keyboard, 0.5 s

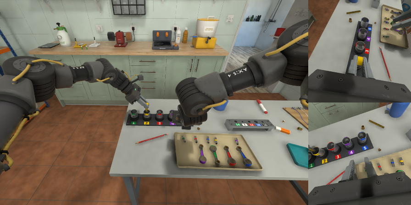R 137 437 423, 10 79 60, 99 -2 -13, 29. L -42 440 549, 65 76 -2, -2 0 -100, 14. Base. Camera 1370, 0 61 79, 100 0 0

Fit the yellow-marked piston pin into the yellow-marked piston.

R> d104 f31 s48 k3 e3 j2 L> x6
